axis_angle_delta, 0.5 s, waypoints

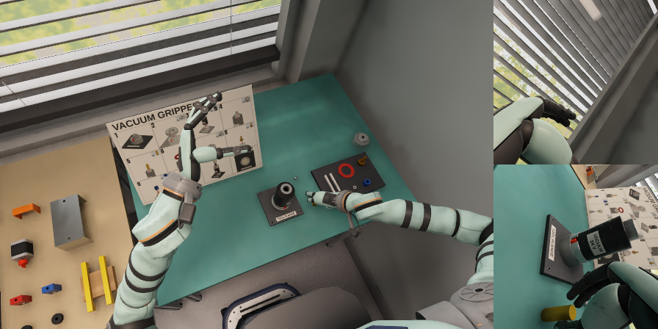R 390 -230 43, 27 -16 -95, 63 77 5, 27, tips 12 20 104, 18 59 106, 4 59 105. L 447 44 540, 15 -98 12, -93 -18 -31, 81, tips 13 10 103, 18 -89 104, 3 -89 105. Base. Camera 182 134 953, 40 -19 -90, -35 -93 4

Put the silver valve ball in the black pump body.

right position: 1.4 0.3 3.3; rotation: 0.56 0.71 -0.43 2.3; gripper: 2.7; thumb: 0.0 0.0 0.0; index: 0.0 0.0 0.0; middle: 0.0 -0.1 0.0
left position: 0.0 0.0 0.0; rotation: -1.00 0.07 0.00 0.1
